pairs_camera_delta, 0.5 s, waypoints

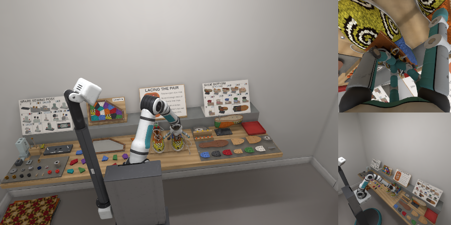R 61 176 1802, 6 43 90, -2 -90 43, 1, tips 0 -9 133, 104 -34 137, 7 8 133, -4 3 135, -98 -32 140. Base. Camera 1203, -5 -85 -53

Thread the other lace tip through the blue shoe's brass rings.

position x=-6 y=+1 z=+3 rotation rx=+3.5 ry=-3.1 rz=+0.8 grip=-1 thumb thumb_x=+0 thumb_y=+2 thumb_z=-2 index index_x=-5 index_y=+1 index_z=+3 middle middle_x=-2 middle_y=-2 middle_z=-2 ring ring_x=+3 ring_y=-2 ring_z=-2 little little_x=+3 little_y=+1 little_z=+2 | base forward=+0 left=-1 turn_left=+0.0
